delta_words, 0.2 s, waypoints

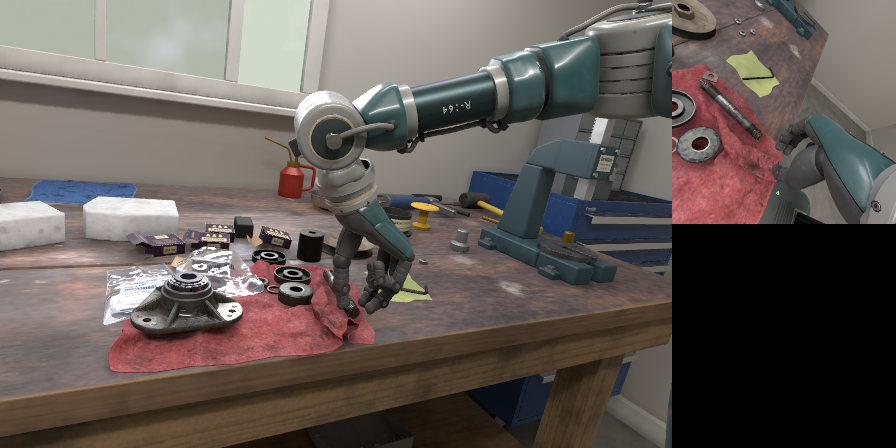R 61 234 515, -11 99 -6, 89 12 44, 21, tips 15 29 124, 24 64 126, 6 65 126, -10 40 66, -21 39 59. Camera 1147, 4 26 96, 99 -15 0

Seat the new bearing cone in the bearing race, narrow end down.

R right 2 down 1 away 1 tipaway 0 open 1t501500500i501501500m500500500r500500500l501500500
